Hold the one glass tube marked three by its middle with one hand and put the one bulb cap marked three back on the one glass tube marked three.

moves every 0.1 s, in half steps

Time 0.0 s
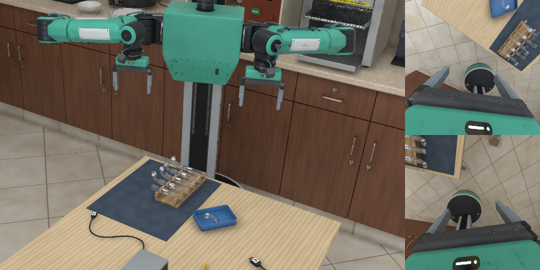C528 R445688683500600501401500510110e363646724 L555673630500600500400500510110e627630687

R500498502 L500498502
B503502500
B512506500
B524511500
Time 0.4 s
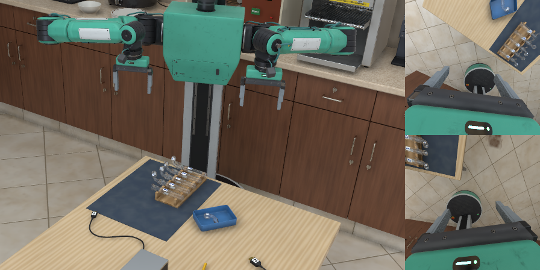C528 R446688680500600500401500510110e364646721 L556672627501600500401501510110e628630685

B535515500
B543519500
B547522500
B549523500
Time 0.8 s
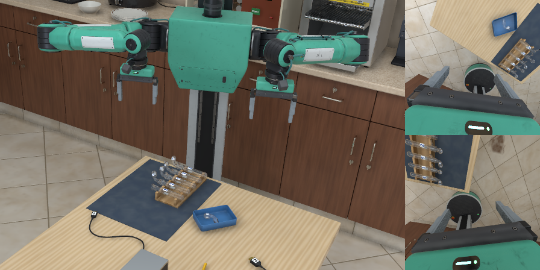C528 R453689658500600501401500510110e370647703 L563673605501600501400501510110e633630666

B548522500
B543520500
B536517500
B527512500
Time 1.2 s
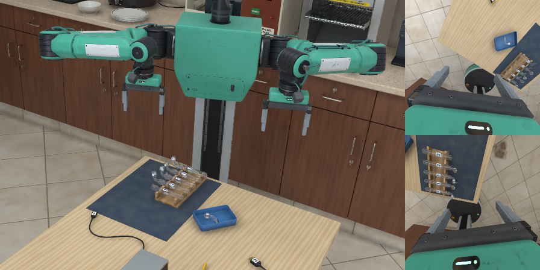C528 R459688640500600501401499510110e377646683 L570673587500600501400500510110e641630646

B515506500
hold
hold
hold
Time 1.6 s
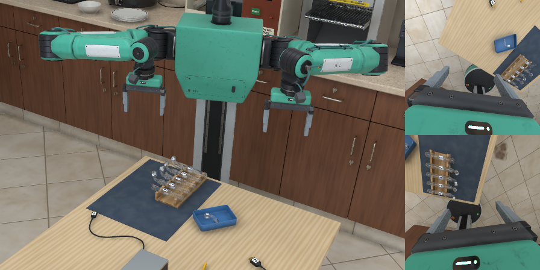C528 R459688639500600500401500510110e378646679 L570672586500600500401500510110e642630643

hold
hold
hold
R501498504
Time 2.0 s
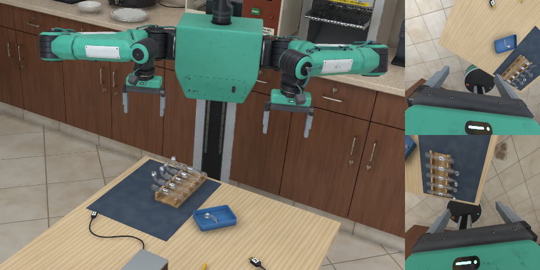C528 R460688637500600501401500510110e378647679 L570673585500600500401500510110e642630642

hold
hold
hold
R502498498500502500500
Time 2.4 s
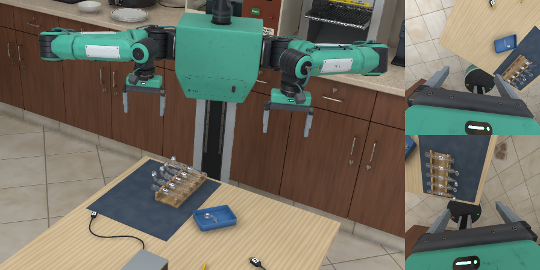C528 R460688638500600501401500511110e378646679 L570672585500600500401500510110e642630642

R507498495500506500460 L500498502500498500460
R518498483500514500460 L499498504502492500460
R531500469500524500460 L501498504504486503460
R547500450500540500466 L502500502504478503460
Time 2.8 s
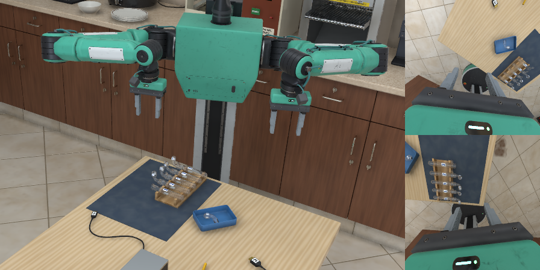C528 R465689632500600501403499525045e381646674 L570672585499600502400499502055e642630642

R562502433500554500500 L502498502505472503463
R573510421498566500500 L499498504507466504500
R578522416498576500500e580492426 L499498504507462504500
R581536412498580500500 L497498505509460506500
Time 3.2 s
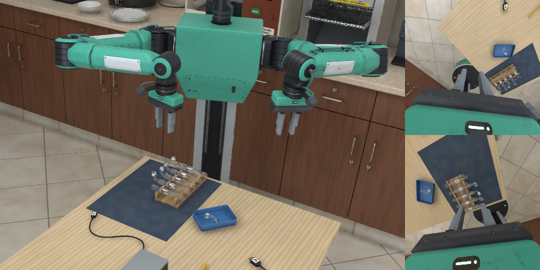C528 R481692614500600501429499571040e396644658 L570672586496600507403497475030e642630642

R581548410498582500500 L497498504509458506500
R583560410498582500500 L499498504509458506500e500498500
R581566410498582500500 L497498504507458504500
R579568412498582500500 L497496505507458504500
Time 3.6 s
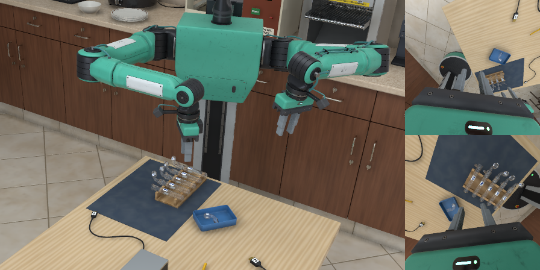C528 R499706594500600502485498599040e417648644 L569673586489599511417497445030e642630643

R578566414498582500500 L495496505509458506500
R571566420496580499500 L497498504509458506500
R563566431496578499500 L498498502507460505500
R545564448498570500500 L495496503507464504500e502498502
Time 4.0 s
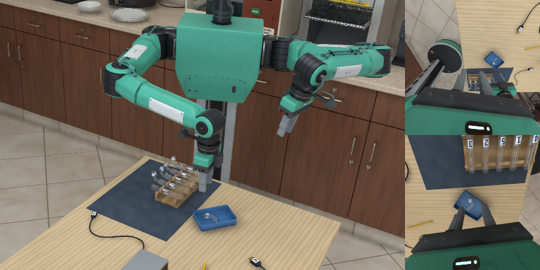C528 R514721577500600501543499590040e440657636 L569672586481597512438498422030e644631644

R530558463498560500500 L495496503505470503500
R514548480496546499500 L495496503504478503500
R505534493496532499500 L497498504504484501500
R500520500498518500500 L497498504502490500500
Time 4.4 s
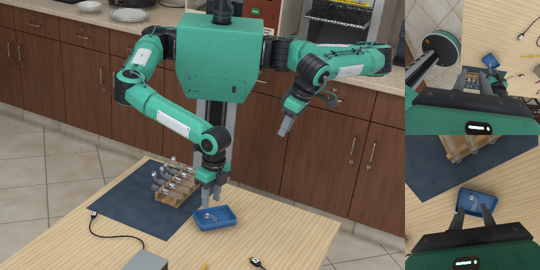C528 R517731573500600500569500572040e448663634 L569672586478597512451500413030e645631645

R500508502500508500500
hold
L498498502500500500500
hold
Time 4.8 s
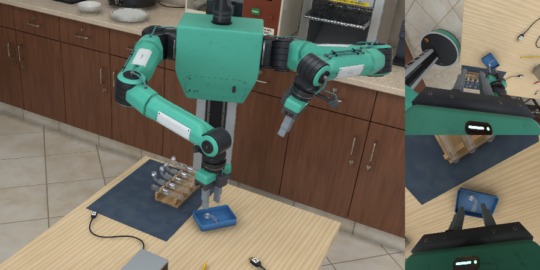C528 R518732573500600501571500571040e449663634 L569672586477597512452500412030e646631645

L497498504
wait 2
R497498504 L497496504
R495496505 L497496505
L497496505
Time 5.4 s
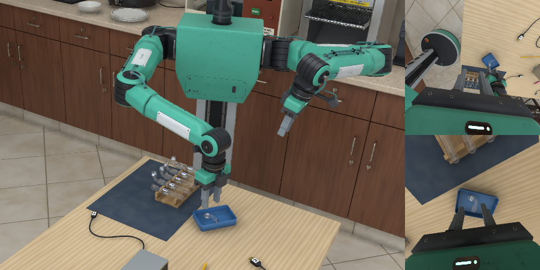C528 R517732573500600501571500571040e448663635 L568672586477597512452500412030e646631645

hold
hold
hold
R499500504498502500500
R497502505
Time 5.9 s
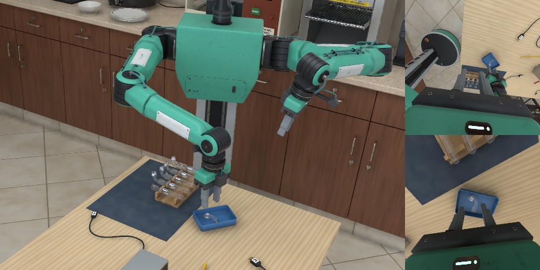C528 R517732573500600500571500570040e448663635 L568672586477597512452500412030e646631645

R497512505500502500500
R497524504500504498500
R497534504
R498538502
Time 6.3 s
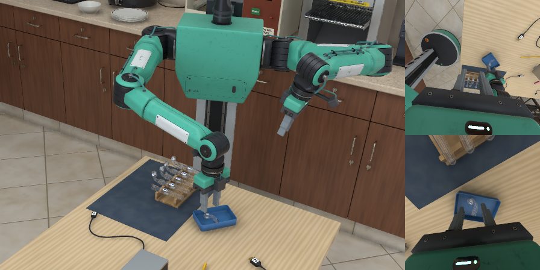C528 R517737574501600500572500569040e447666635 L568672586477597512452500412030e646631645

R498538502
R499536504
R499524504
R498512502
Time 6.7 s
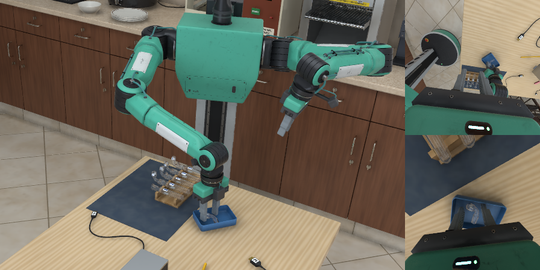C528 R517745574501600500572500569040e449670635 L568672586477597512452500412030e646631645

R498504502
hold
R500498502498500500460
hold
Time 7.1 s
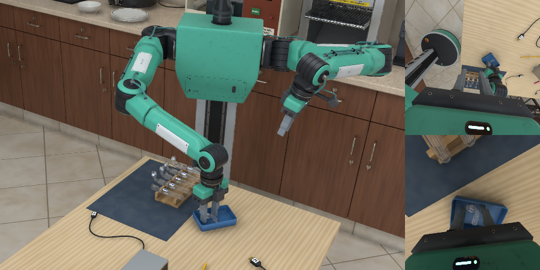C528 R517745574501600500572500569026e449671635 L568672586477597512452500412030e646631645

hold
hold
hold
hold
R497484504
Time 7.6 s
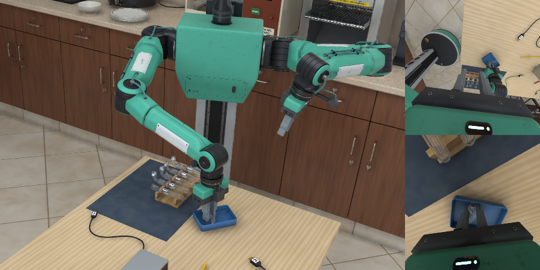C528 R517745574501600499572500569017e449671635 L568672586477597512452500412030e646631645

R497468504
R500442502
R497418504
R493404507499498504500 L495498503
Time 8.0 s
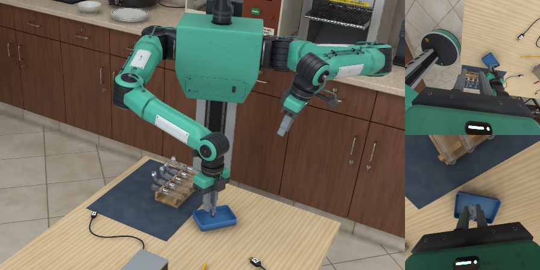C528 R517734574501600499573500569017e446665635 L568672586477597512452500412030e646631645

R487408514498494508500 L489498504
R471426525495488515500 L473498505
R452450537491480525500 L454498507
R429474551487472536500 L426498512e456488473
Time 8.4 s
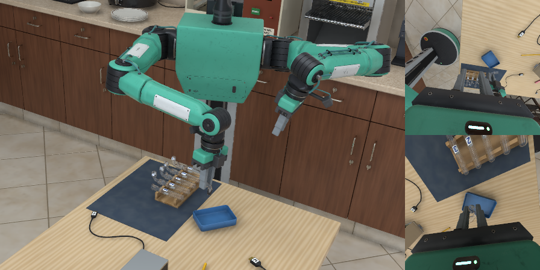C528 R511718578489599494565512575017e441653636 L563672587477597512452500412030e643630643

R414488563483466546500 L407502514e443486466
R406494571482464549500 L391512515e432494460
R404494573481462553500e460446519 L383528516e425502457
R404492573481460555500 L381548515e419512455
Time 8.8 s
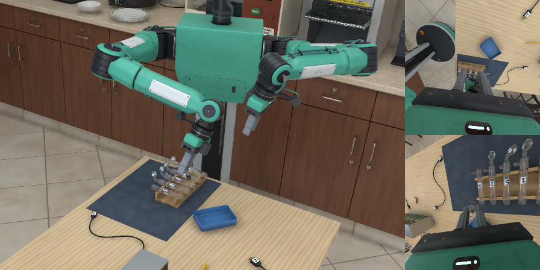C528 R491716593459587473532542585017e430641640 L540675590478597512452500412030e629628635

R404490573481460555500 L381564515e415520457
R406492571479460553500 L381576515e409528457
R410490572479460553500 L379580515500500502500e404534461
R415490569482464551500 L378582517e399540466
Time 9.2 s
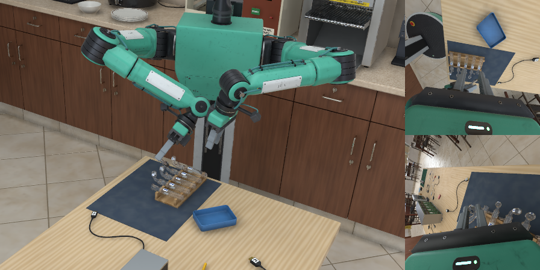C528 R471714608442560445485559580017e424631644 L513692592478597513452501412030e609633626

R424490563482466547500 L383584516e396544471
R441492551484472538500 L393584514e400548478
R458494539488480528500 L408582512e411552484
R477496524495490517500 L431580509e427552490
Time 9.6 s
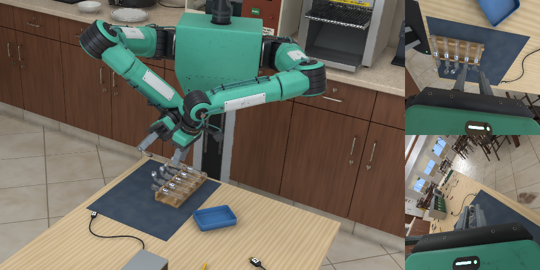C528 R457712619442536426452558566017e424627645 L489710595478597513452501412030e587643621

R492496511498496508500 L454574505e450544496
L477560504
R502498502 L491542502
L500524502
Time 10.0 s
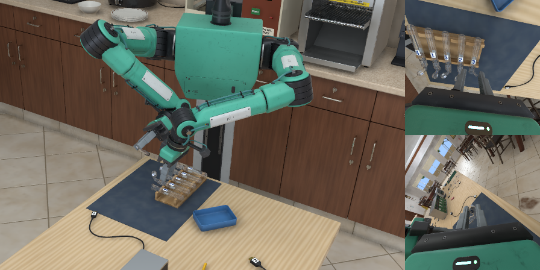C528 R455712621443533425449556565017e424627646 L482724596478597513452500412030e580650621

L502510502
L502502500
hold
hold
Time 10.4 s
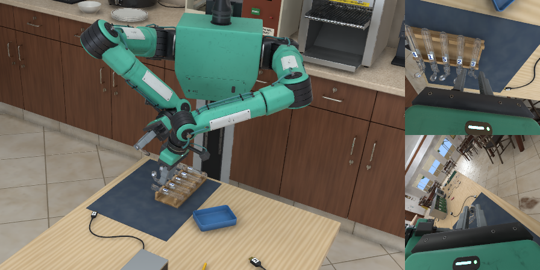C528 R456712621443533425449556565017e424627646 L482726596477597512452500412030e580651621

hold
hold
hold
R504498501 L504498501
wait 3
L504500501
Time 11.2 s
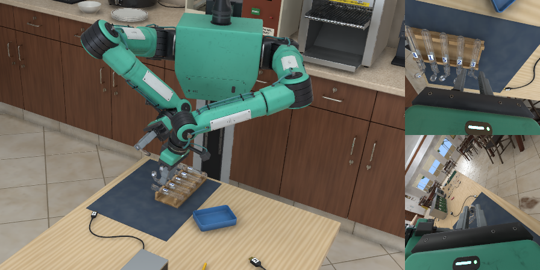C528 R456712620443533425449556565017e424627645 L483726596477597512452500412030e580651621

L506502499500498500500
L506512499
L506524499
L504534499
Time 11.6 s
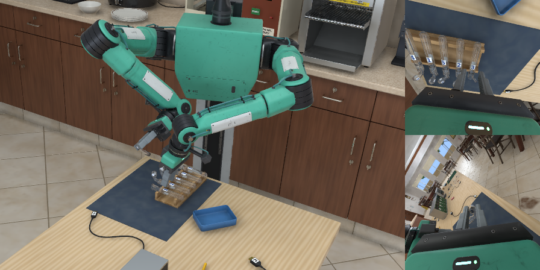C528 R456712621443533425449556565017e424627645 L484729595477597512453500412030e580653620

L502540500
L500540502e490522500
L502536502
L502524502
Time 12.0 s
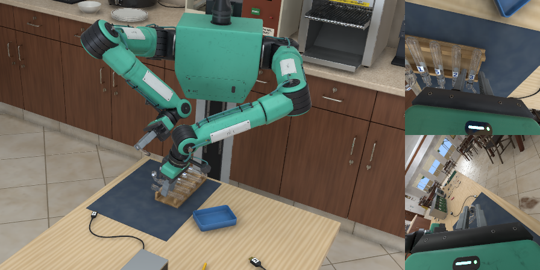C528 R456712620443533425449556565017e424627645 L484738595477597512453500412030e579658620

L502514502
hold
L502500502
L502498502500500500470
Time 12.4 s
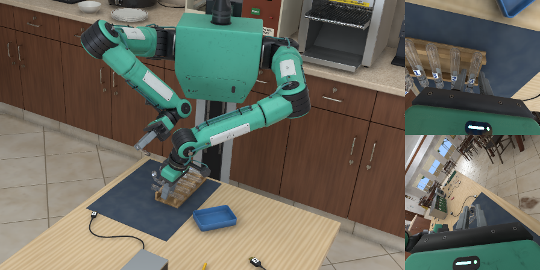C528 R456712621443533425449556565017e424627645 L484740595477597512453500412030e579659620

hold
hold
hold
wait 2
L502486502
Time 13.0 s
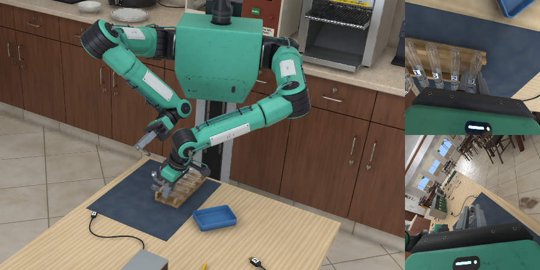C528 R456712621443533425449556565017e424627645 L484740595477597512453500412017e579659620

L502470502
L502444502
L502424502e506460501
L504414499502502498500e504454503
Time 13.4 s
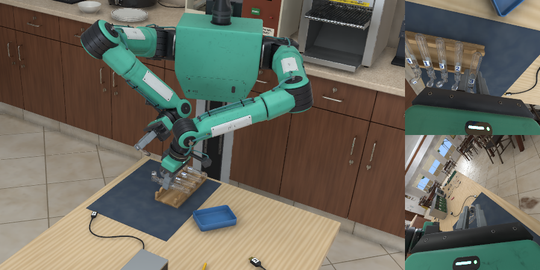C528 R456712620443533425449556565017e424627646 L484729595477597512453500412017e581653620

R502498502 L509418496505506497500
R509498496500498500500 L522438490512514492500
R519498485502496500500 L533464486519522487500
R532494474504496499500 L538482483522526484500
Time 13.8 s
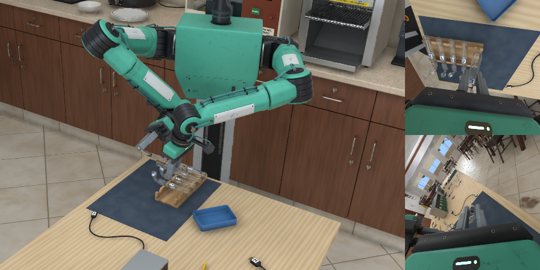C528 R458712619444534425448556564017e426627645 L488715593484596522444510418017e579648621

R543492468505494497500 L538494483522526484500
R550492463505492497500 L531498488514520489500
R551492461507492497500 L520498494507514493500
R543492466504494499500 L511498498505506495500
